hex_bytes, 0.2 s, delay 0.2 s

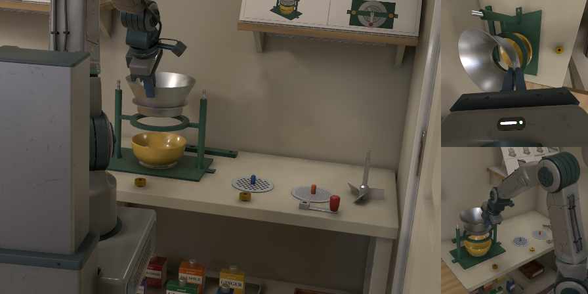R -142 430 1734, 10 88 46, -18 47 -86, 4. Camera 1468, 2 31 95, 100 -6 0

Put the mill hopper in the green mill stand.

7FA85A88C800800800FFF
